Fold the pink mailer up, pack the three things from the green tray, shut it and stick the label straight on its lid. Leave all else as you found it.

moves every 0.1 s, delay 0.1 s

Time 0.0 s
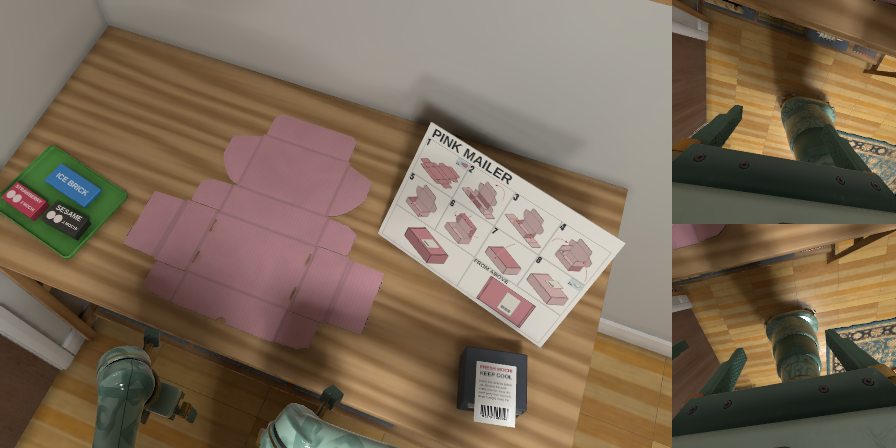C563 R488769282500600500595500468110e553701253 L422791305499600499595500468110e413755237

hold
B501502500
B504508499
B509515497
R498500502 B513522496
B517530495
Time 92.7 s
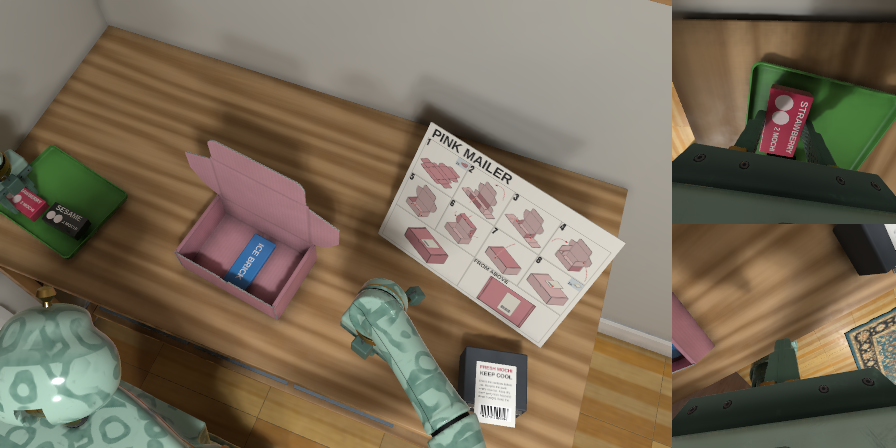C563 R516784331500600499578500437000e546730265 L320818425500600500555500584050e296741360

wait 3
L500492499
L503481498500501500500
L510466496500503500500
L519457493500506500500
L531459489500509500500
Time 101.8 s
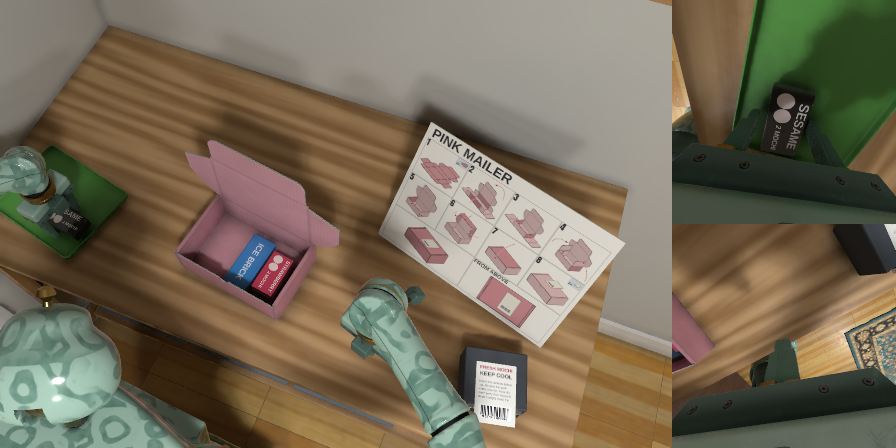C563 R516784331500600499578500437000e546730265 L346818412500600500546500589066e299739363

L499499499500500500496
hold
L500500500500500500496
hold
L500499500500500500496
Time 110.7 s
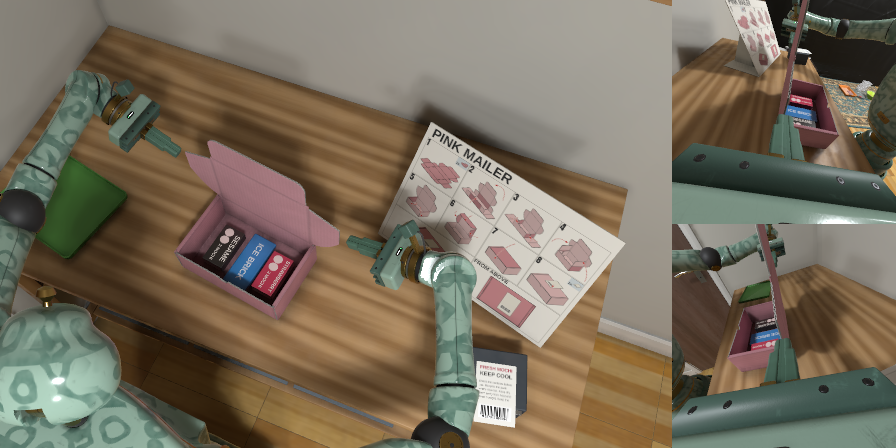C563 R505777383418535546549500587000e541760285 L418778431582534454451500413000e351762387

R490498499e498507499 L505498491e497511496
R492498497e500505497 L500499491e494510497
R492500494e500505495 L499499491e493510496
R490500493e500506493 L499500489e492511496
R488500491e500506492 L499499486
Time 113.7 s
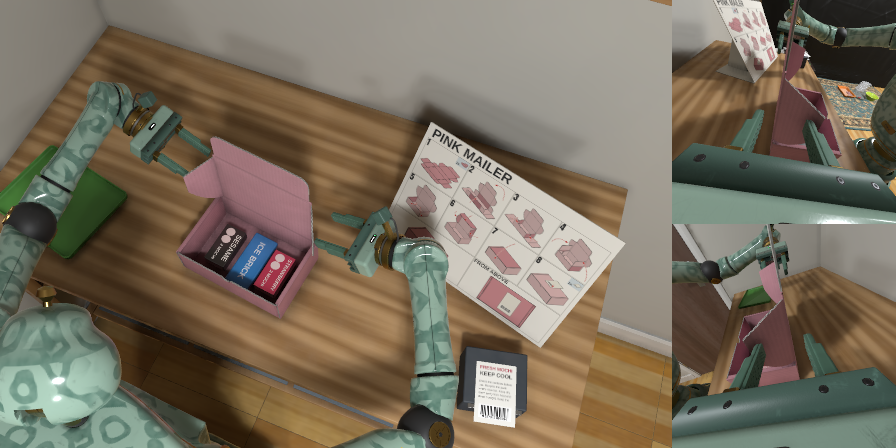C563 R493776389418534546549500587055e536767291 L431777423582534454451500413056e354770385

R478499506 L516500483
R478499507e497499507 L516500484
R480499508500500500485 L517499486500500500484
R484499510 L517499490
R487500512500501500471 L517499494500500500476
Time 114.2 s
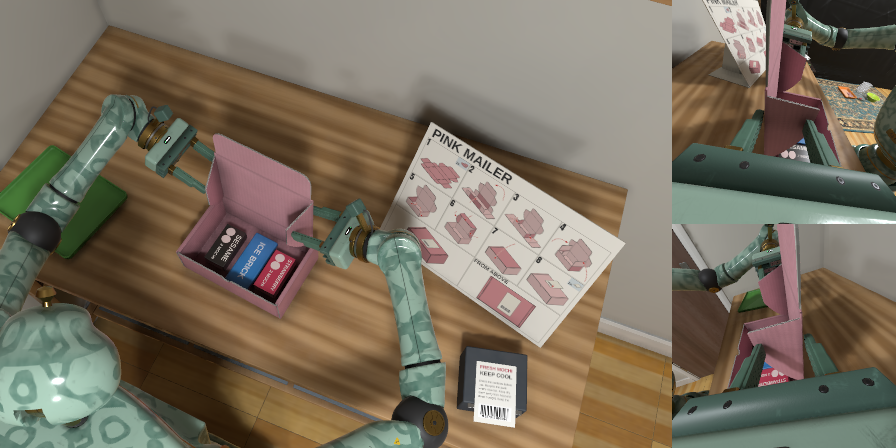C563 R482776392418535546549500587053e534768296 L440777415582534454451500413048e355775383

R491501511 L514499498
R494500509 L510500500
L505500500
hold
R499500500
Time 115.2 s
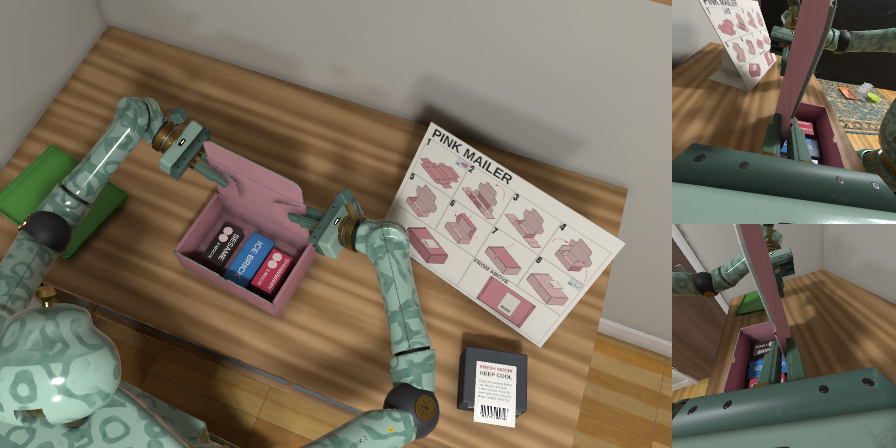C563 R478776397418535546549500587007e531768300 L446777414582534454451500413009e360775383

hold
hold
hold
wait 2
R496500494507502496500 L496501493507500496500
R493501487515502491500 L492502486515500491500
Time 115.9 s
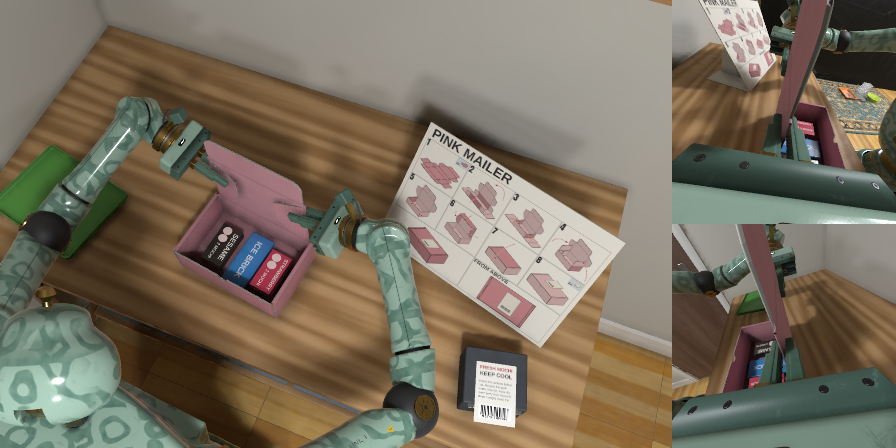C563 R478776397418534545548498588007e531768301 L446777414582534454450502413009e360775383

R491503484518501489500 L490503483518500489500
R491504485518501490500 L491504484518500489500
R491505486518501490500 L491506485517500489500
R491506485518501490500 L491507485517500489500
R491508486518501491500e502510479 L491508485517500489500
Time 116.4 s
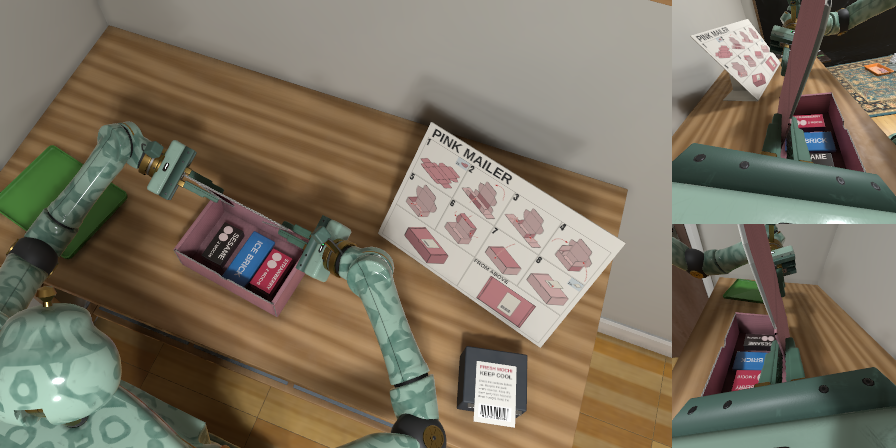C563 R473778389425532558544460580007e534774290 L441779406588532465454540420009e350787375

R491509487518500491500e501511480 L492509486517500489500
R492510487517500491500e498514480 L492510487517500489500
R493510488516501491500 L493510488515500489510
R495506492511500495500 L496506492509500493500
L499501497503500497503
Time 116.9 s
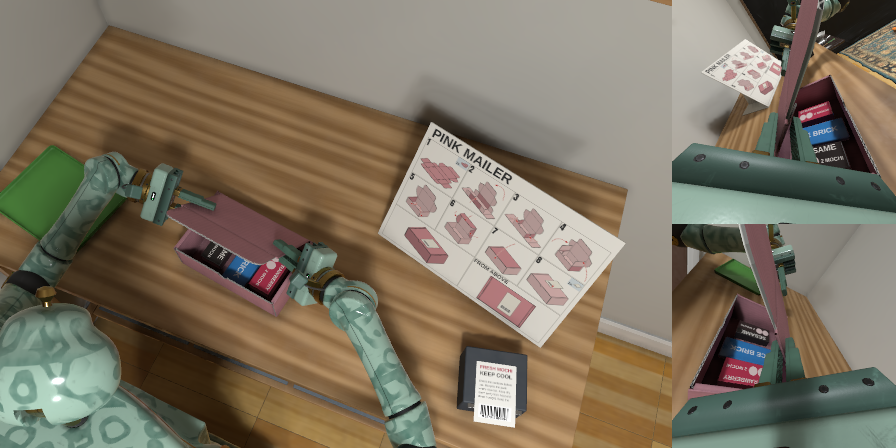C563 R470783382431526568535430562006e535780279 L437785399593525474464570438019e345799363

hold
L498500501499500500509
L488501505501503502500
L476502511503506505500
L467499519505510509500
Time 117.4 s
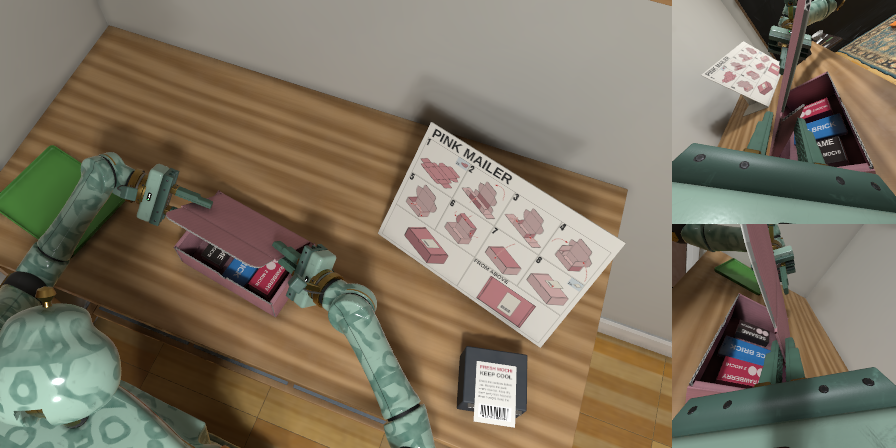C563 R469783382431525568535429562006e534781278 L434785401592527472462571441031e343800362

L464494523507512512469
L475490517505505509500
L488486509503494504500
L493479505503483502500
L493471504503476504500
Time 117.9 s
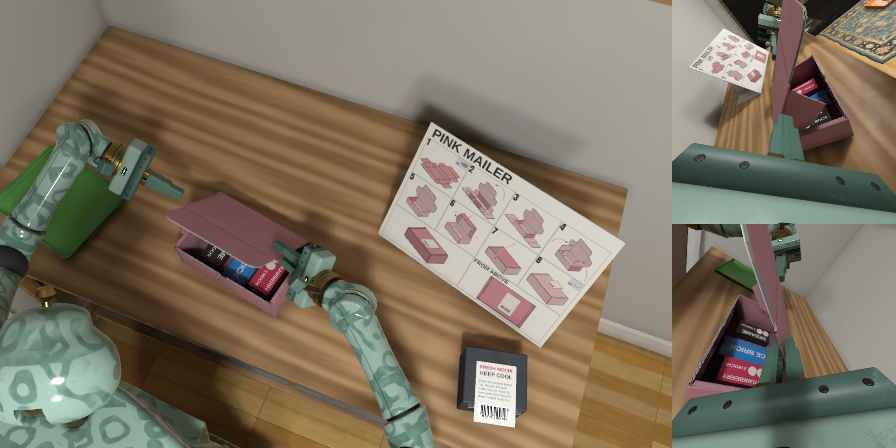C563 R469783382430525567534429562006e534781278 L421780409586542472450569448000e336787371

L500468497501475509500
L510469487499479515500
L520471476496483522500e509456530
L526473469493486526500e527443538
L529477467493488526500e540438536
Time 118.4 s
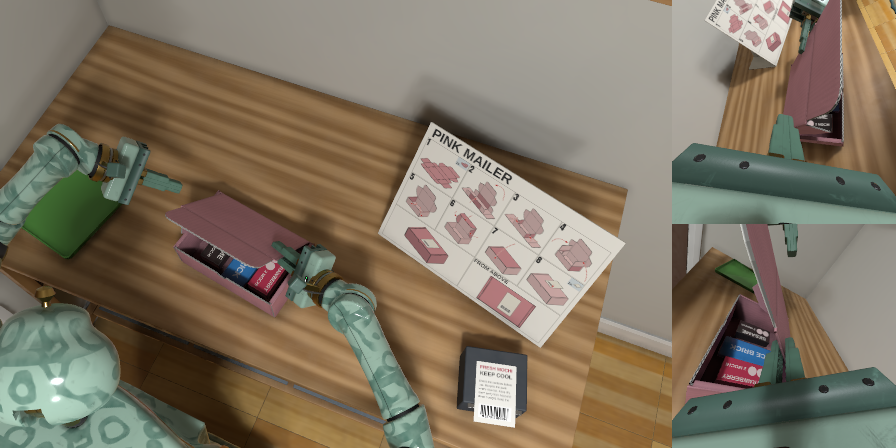C563 R469783382430525567535429562006e534781278 L426764403576565504456555429000e330775377

L531480466494489524500e548439529
L535488463496492516500e549455518
L540496460497496508500e548473508
L543501458e547486503
L542503461e545493499
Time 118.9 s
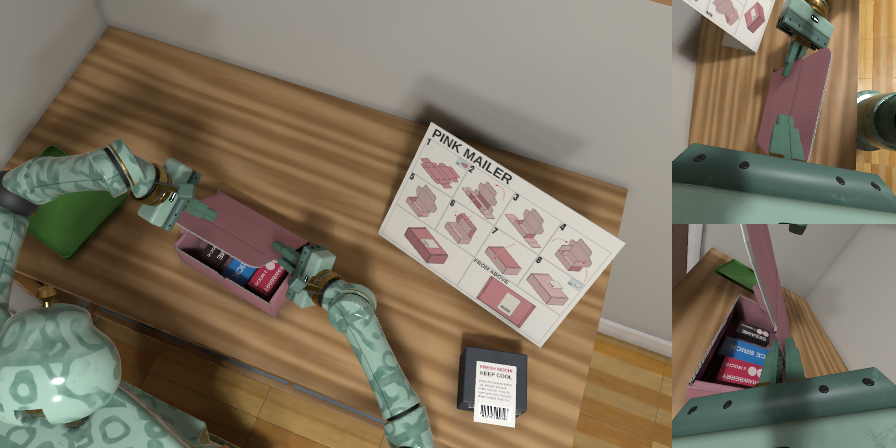C563 R469783382430525567535429562006e534781278 L446758383552585506454534418000e354749390

L532503471e535497497
L520501482e522498497
L509500491500500499500e511500498
hold
L500499499
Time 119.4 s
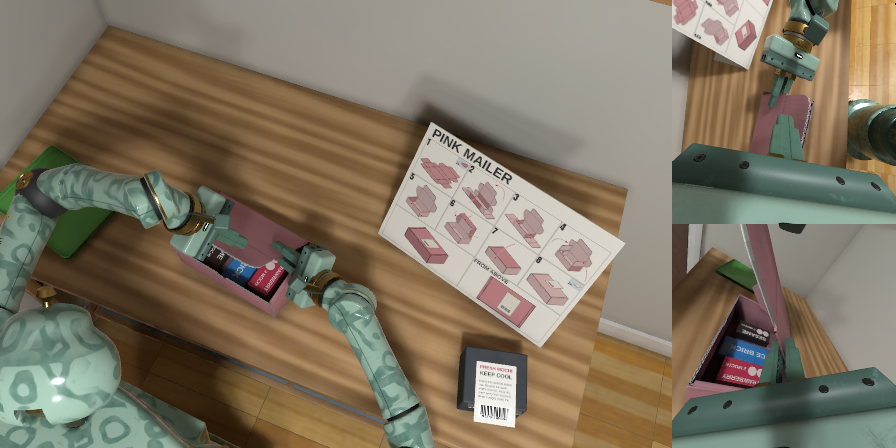C563 R469783382430525567535429562006e534781278 L458759372552585507454534418000e370746389

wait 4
L501500499
hold
hold
hold
L494506498500501500500
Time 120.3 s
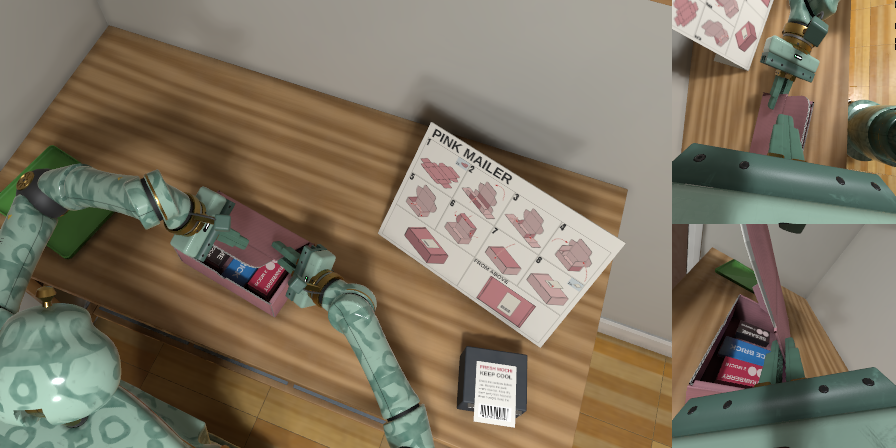C563 R469783382430525567535429562006e534781278 L459759372552585506454535418000e370747389

L488512495
L487514491
L490514487
L492520487
L493525488499501501500
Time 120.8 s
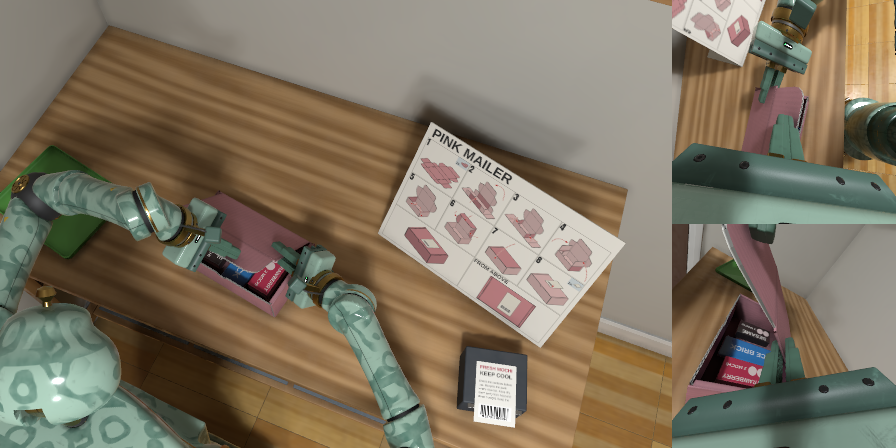C563 R469783382430525567534429561006e534781278 L454765369553585506453535419000e365751389

R501499501500501500500 L495530493e496525496
R500499500501501500500 L499532498
R500499499503501500500 L501529502
R499500498504501499500 L502525504
R498502497505501498500 L503523506
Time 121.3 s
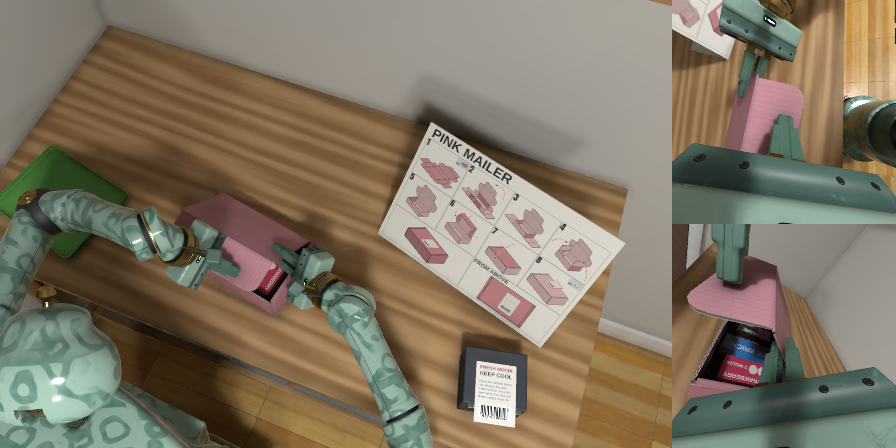C563 R469784381431524568532427560006e534782277 L453779366552585505453534419000e363762387

R497503495507500497500 L504523507
R496505494508499496500 L504521507
R495507493509499495500 L504519507
R495508493510499495500 L503516505
R495508493510499495500 L501513502
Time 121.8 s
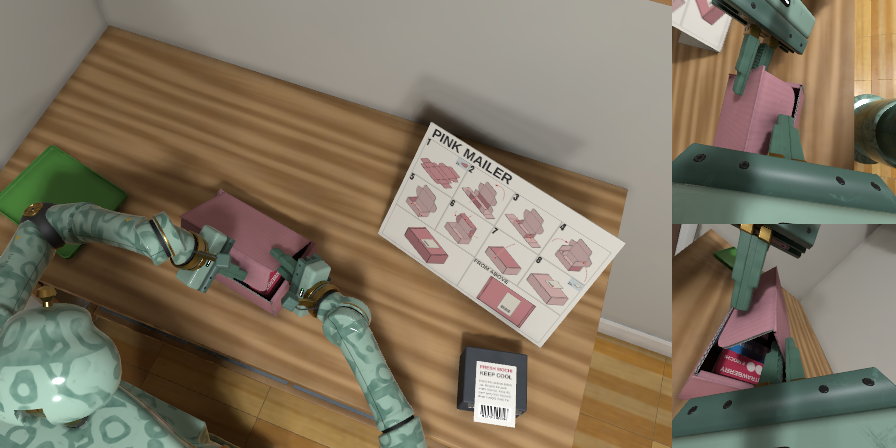C563 R468787380433520572527417548006e532785273 L455790369552585505452534419000e362771385

R495509494510499495500 L499511500
R495509494509498495500 L499510499e497511495
R495509495508498495500 L498507498
R495507496506499496500 L498504497
R496505496504499498500 L499501498
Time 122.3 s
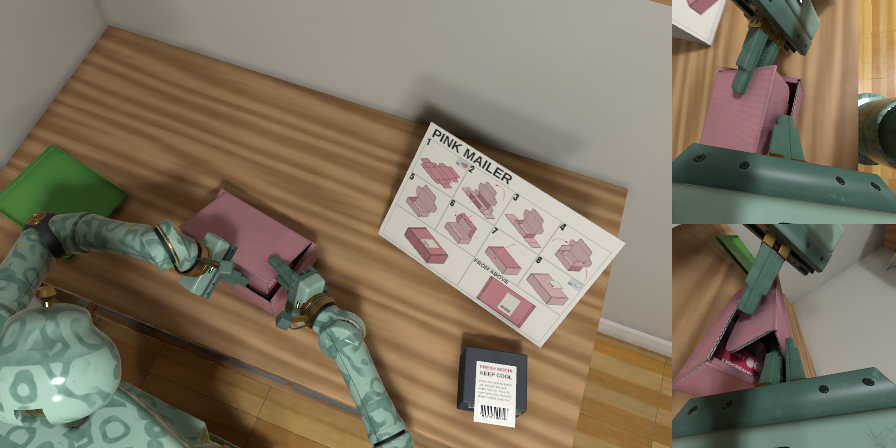C563 R467792378435514575518407533006e529791269 L454797368551586505452533419000e360776382

L500499500
hold
hold
L500497501
L499492498
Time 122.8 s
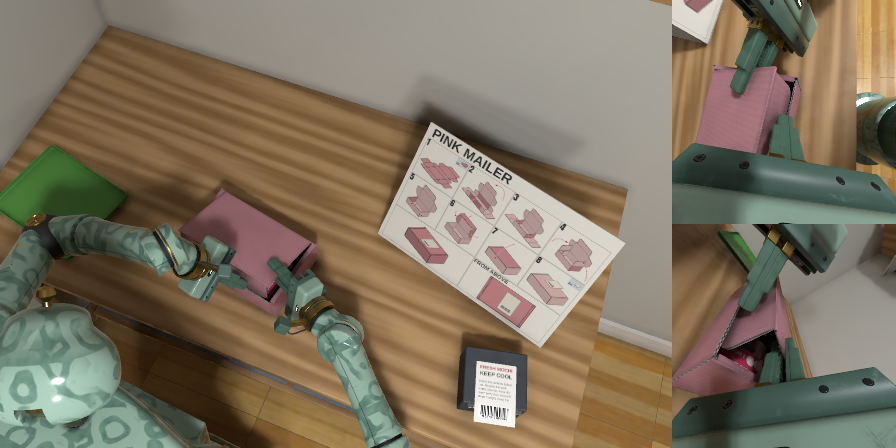C563 R467792377435512575517406530006e528792268 L454798367551586505452533419000e360777382

L498485496
L498474500
L498469506
L495475521
L493487534
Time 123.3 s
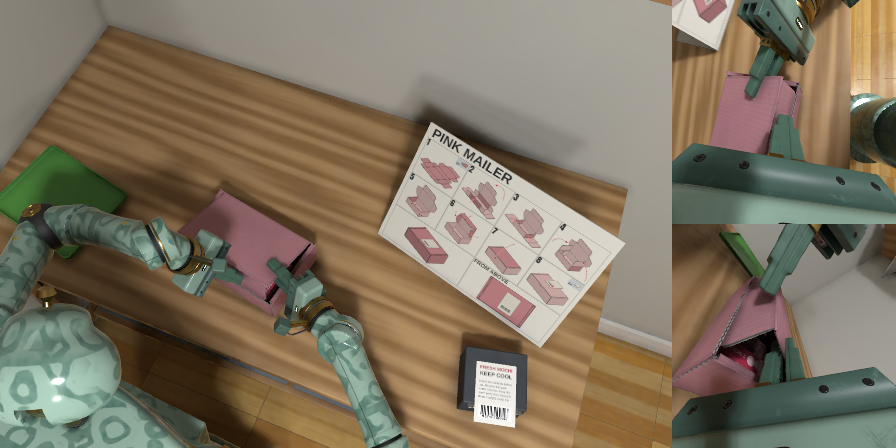C563 R467793377435512575517406530006e528793268 L453788367552585505452534419000e361769385

R499500500 L493499533e487505499
L495507525
L498509514
R499500500500500500510 L500507506
R499500500500500500505
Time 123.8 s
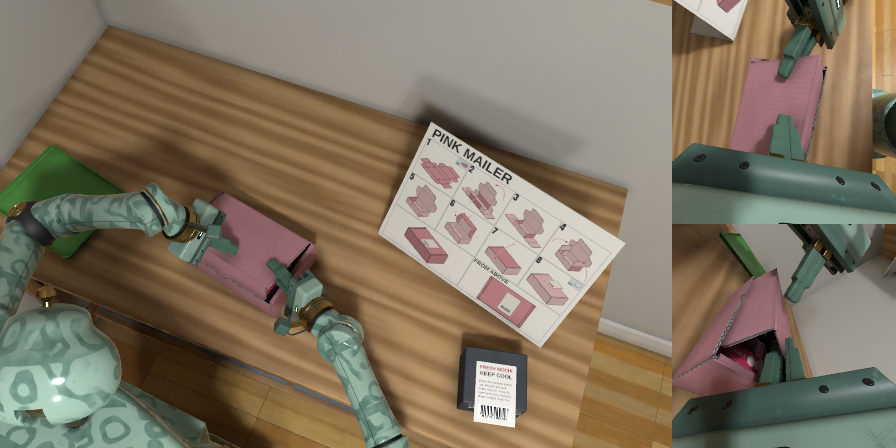C563 R467793377435512575517406530006e528793268 L450787382552585505452534419000e355770385

L500501500
hold
L500501499500499500500
hold
R500500500500500500510
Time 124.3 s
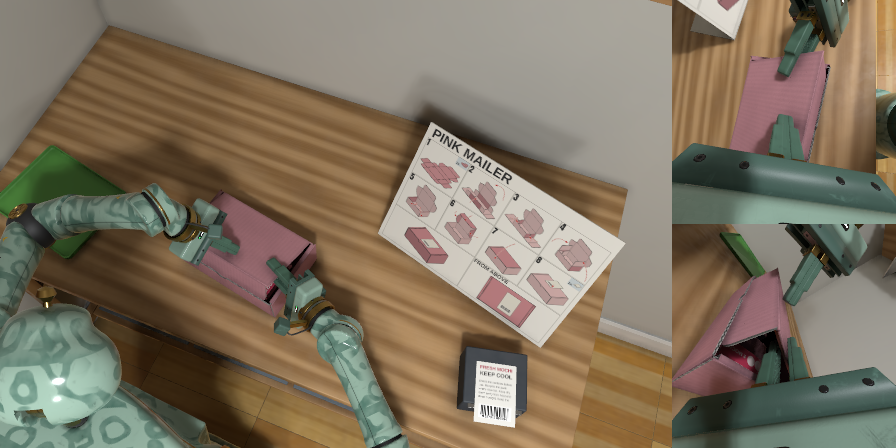C563 R466793377435512575517406530012e528793268 L450788382552585506453534419000e355771385

hold
hold
hold
R501500499500500499509
R510502496498499497500
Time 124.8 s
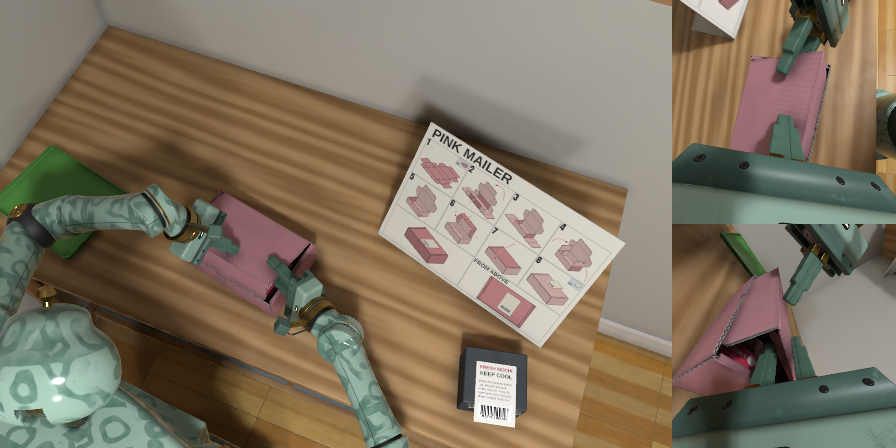C563 R467793377435512575516406530022e527793268 L450788382552585506453534419000e355771385

R521504491496498494500 L500501499
R531500484493496489500 L498507497498500501500
R535495480491494485500 L497513495495500503500
R524495486494495490500 L497516495494500504500
L497515495494500503500
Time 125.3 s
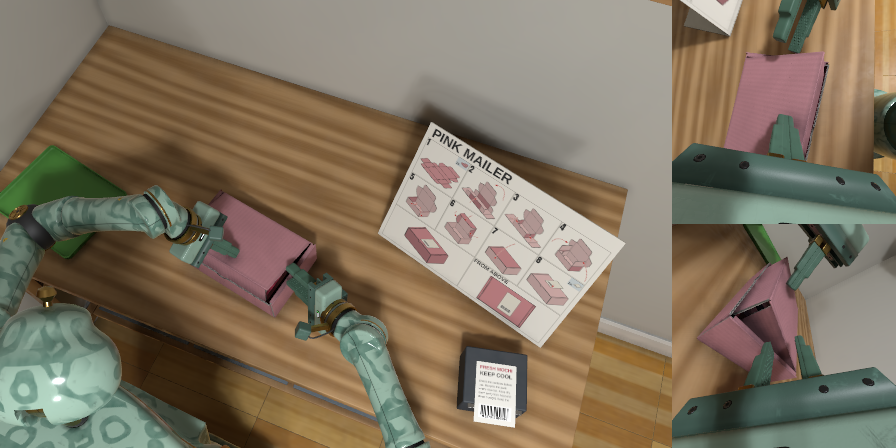C563 R479793371434530569500408539031e535782263 L449791381550586503452530417000e355772384

R500499499499499499500 L498515496495500503500
L498514498496500503500
L499512499497500502500
L499510499497500501500
R500500500 L499509499498500501500
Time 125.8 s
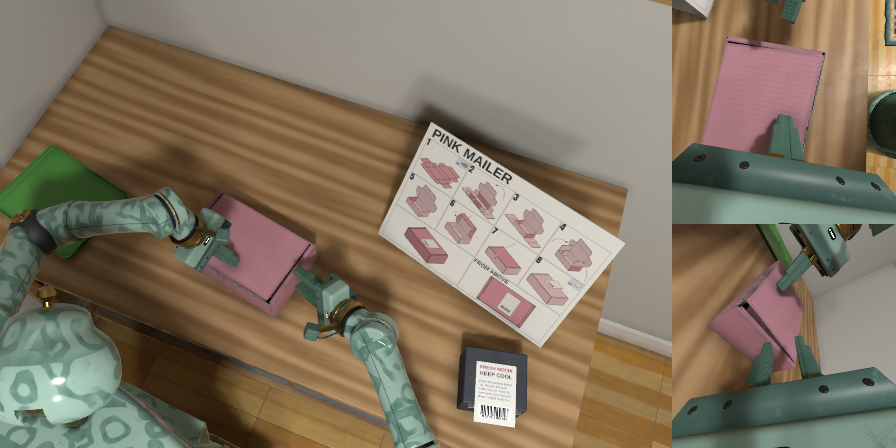C563 R481793370434533567495409541031e537780263 L448799380546589495451520415000e355774383

L500509499498500502500
L500506499
hold
hold
R500491500 L500495500
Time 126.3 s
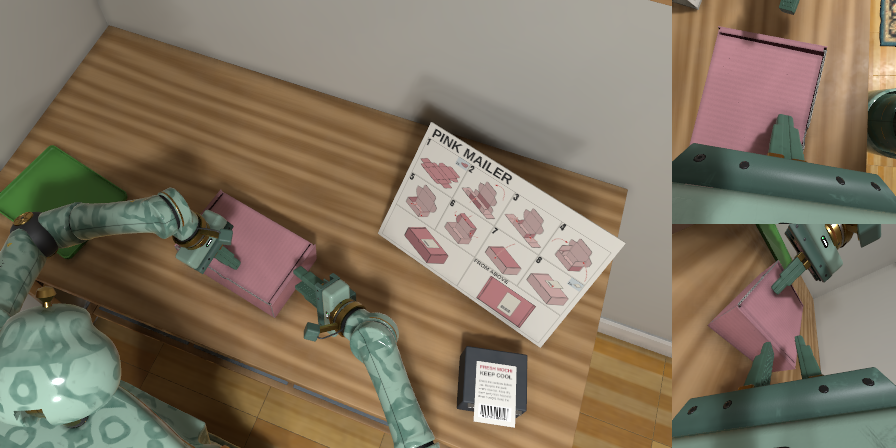C563 R481793370434533567495409541031e537780263 L448802380544589492451517415000e355775382

R502482500 L499486501
R512474500502502500500 L497475508501499500500
R524471500503504499491 L494471517501498501500
R540478501505506499500 L490478531502497501500
R553487502507508499500 L486487544503496502500e492490503
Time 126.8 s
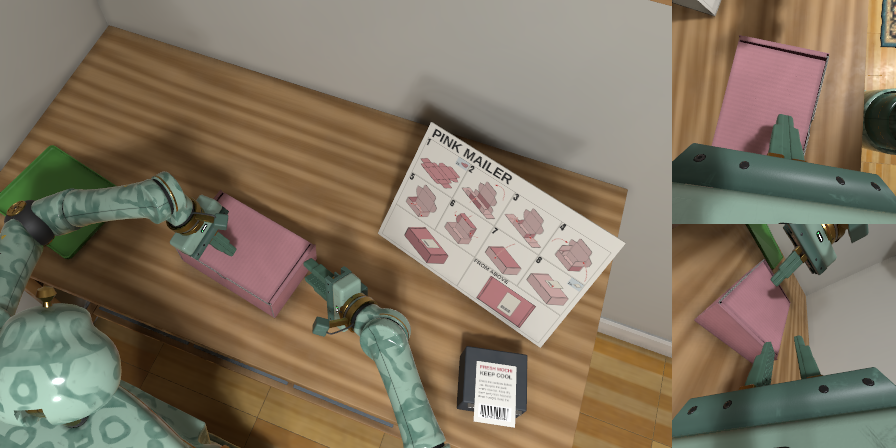C563 R489781370437532571496408538022e539775262 L446792385544590494452518414000e355769385

R559492502507509498500 L484493549503495502500
R561494501507510498500e500496485 L484494551503494502500
R562494501508510498500e499500489 L483494553503494502500
R561494502508510498500e497504495 L483494552504495503500
R562494502507510498500e497507500 L483494552504494503500
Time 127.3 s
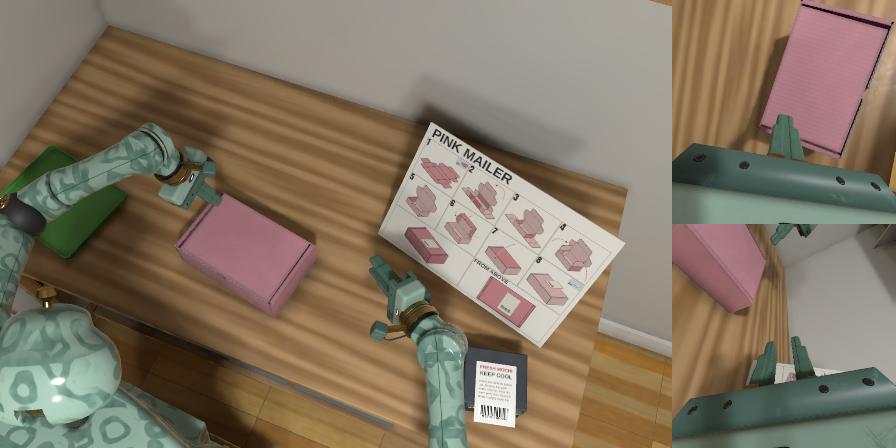C563 R521777372451523584499403526022e540772254 L437789412540592502460520411000e351764387

R562494502507510499500e497508505 L483494552504494502500
R562494502508510499500e496512511 L483495553504494502500
R562493502508510498500e494515517 L484494553504494502500
R560494502507510498500e493516523 L484494551504494503500
R556495502506509498500e494512526 L485495547504495503500
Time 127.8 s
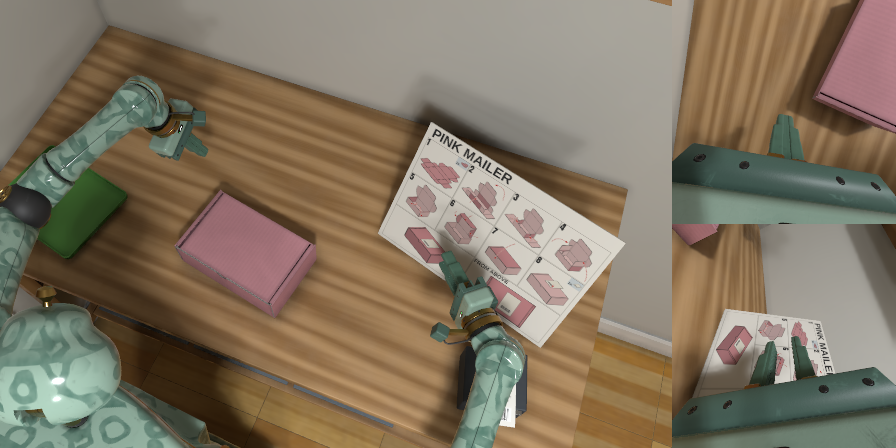C563 R555774373467511594500401512022e538778258 L427786440535593511468523408000e355758388

R541496501505507499500 L489496535503496501500
R525498501503505499500 L493497522503497501500
R512499501 L496498510
L499499503
hold
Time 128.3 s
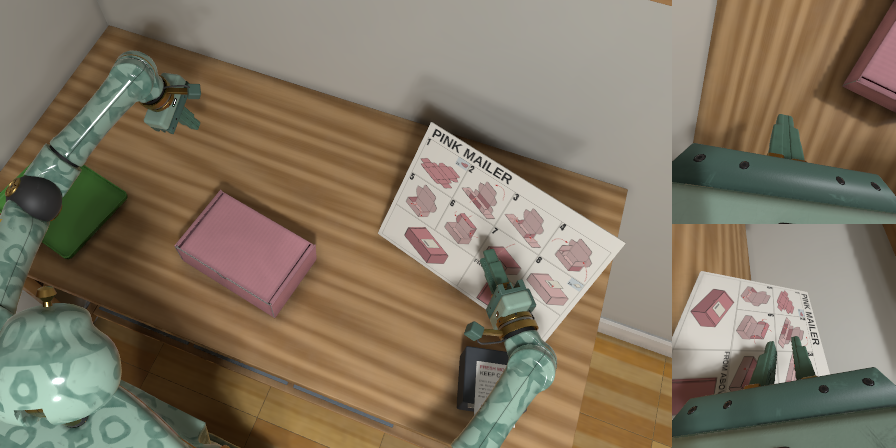C563 R571772374476506597499400506022e536780267 L422784454532593516472526407000e363752389

hold
B499500499
B492499493
L500499499 B478498482
R499497496501500500500 B463498470
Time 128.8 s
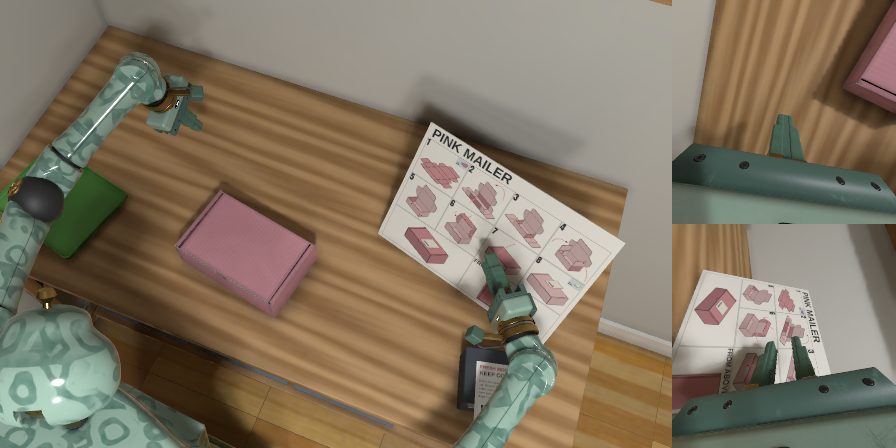C563 R572773370477506597499400506022e536780265 L425785452532594516471525408000e363752388

B452499460
B447500454
B445498454
B448498457
B455497463
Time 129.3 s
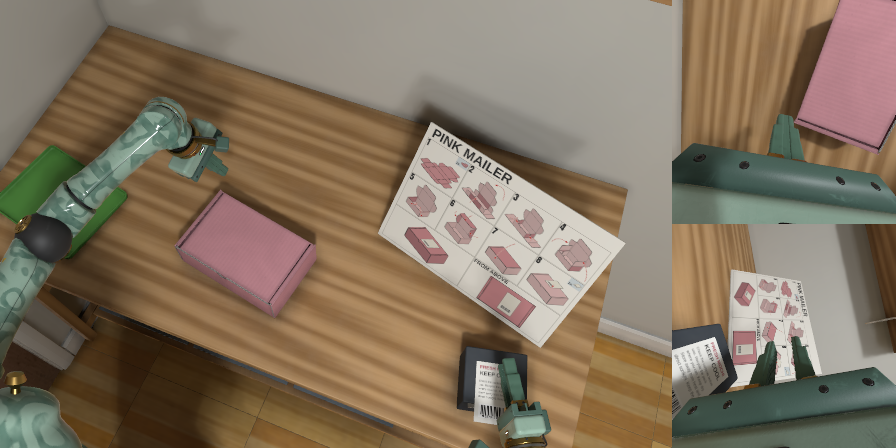C563 R574773317493505600500400505022e524781223 L442785421534593511457526414000e371752370

R499499500 B469497475
B483498487
hold
hold
hold
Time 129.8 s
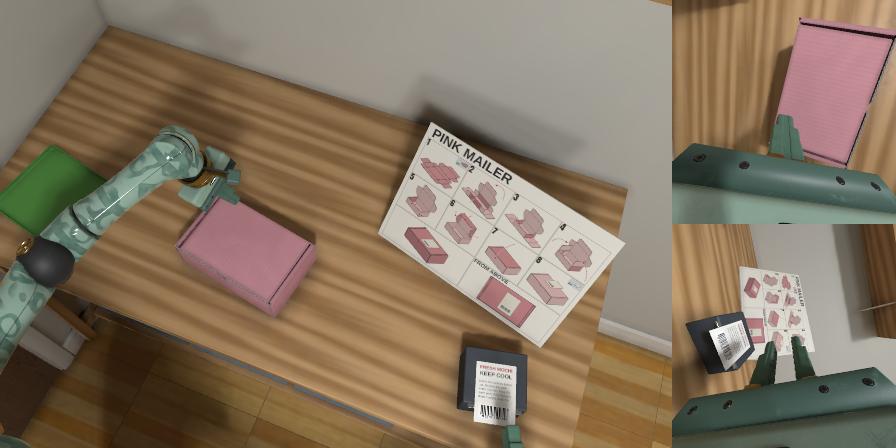C563 R573773296499505600501400505022e514781200 L448785408534593509451526417000e374752359

hold
R499503499
R499510501e497508506
R499518502e494513510
R499522501
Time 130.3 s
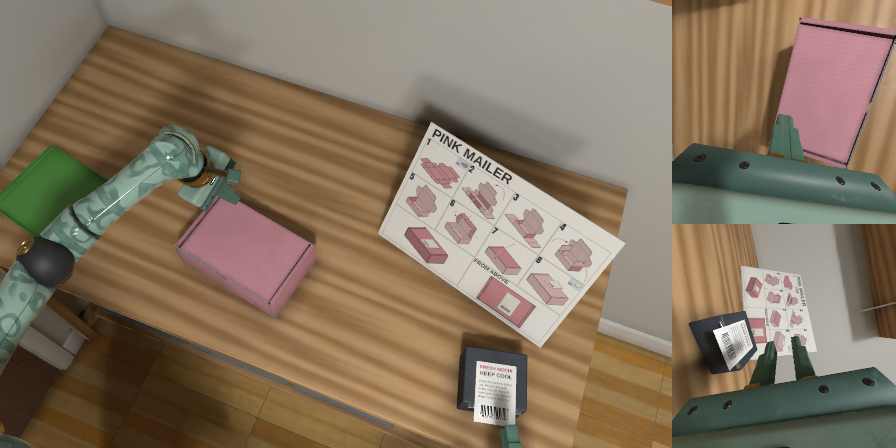C563 R573776296499505600501400505022e514782201 L448784408535593509451526417000e374752359

R499518501500499500500
R499512501
R500505500
hold
hold
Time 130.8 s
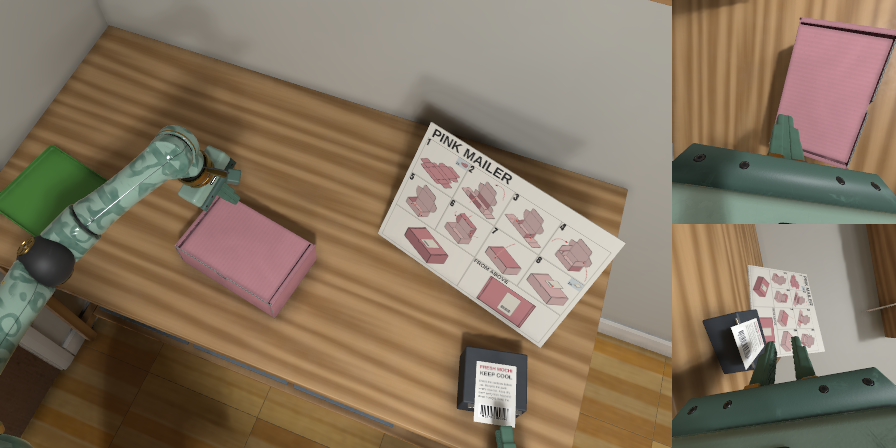C563 R573783296498505600501400505022e512786204 L448784408535593509451526417000e374752359

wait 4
R499499499
hold
hold
hold
R500506497e497505504
R501515495e495509508
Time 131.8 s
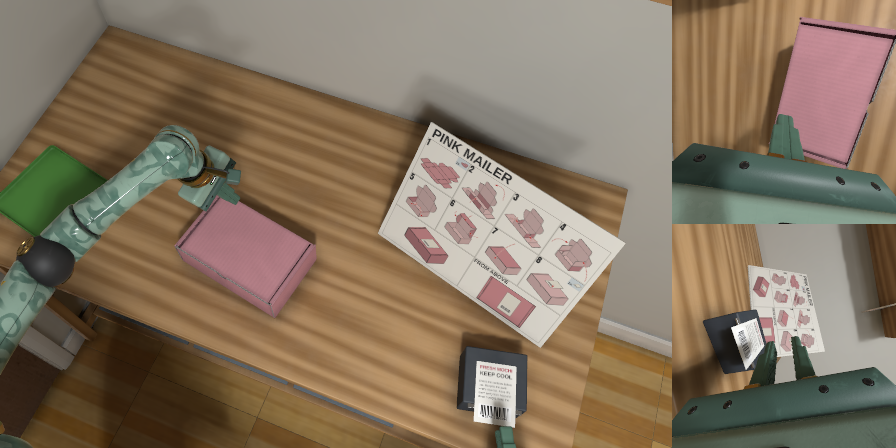C563 R573783296498505600501400505022e512786204 L448784408535593509451526417000e374752359

R503528495e494510512
R504537496500499500500e494510519
R502534503e497505523
R501524513e500500523
R500512518500500500500e502497519
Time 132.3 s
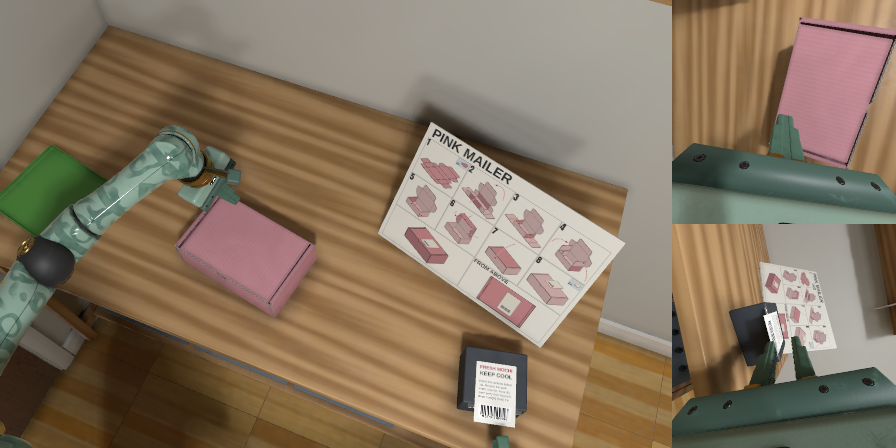C563 R574798295497505600501400505022e509790212 L448784408534593509451526417000e374752359

R499505517e502497515
R500501512
R500499508
hold
hold
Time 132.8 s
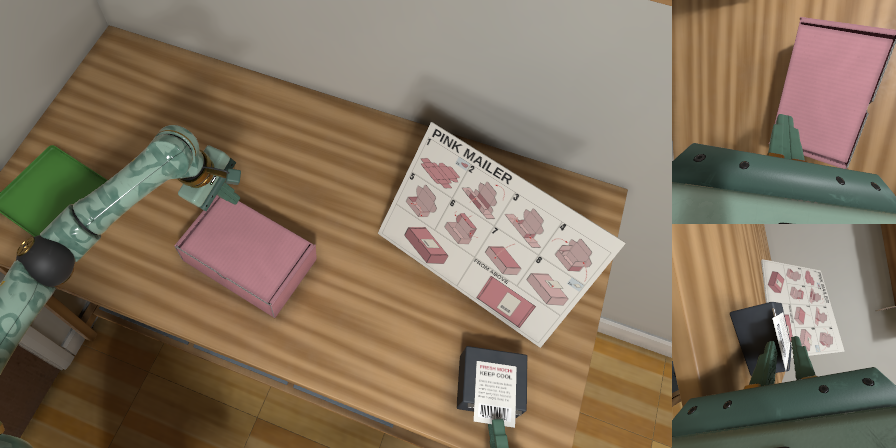C563 R574801303497505600501400505022e510789220 L448784408535593509451526417000e374752359

hold
R500499499500500500478
hold
hold
hold
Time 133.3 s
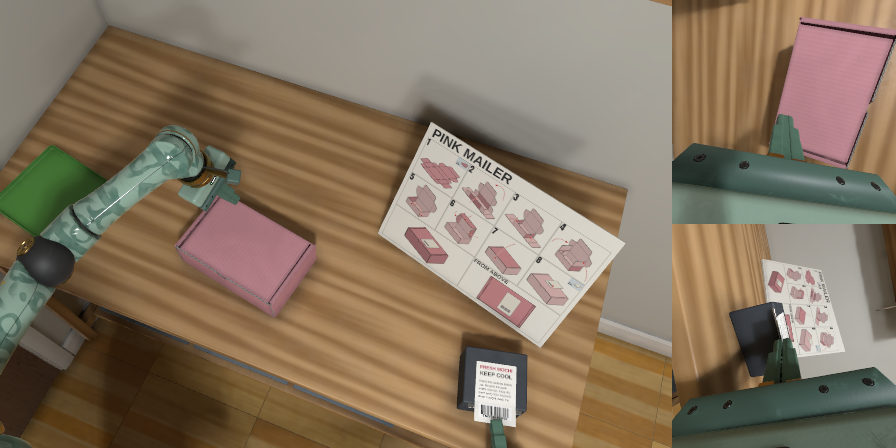C563 R574801303497505600501400505000e510789220 L448784408535593509451526417000e374752359

hold
hold
Re501499496
Re504496491
Re506493489
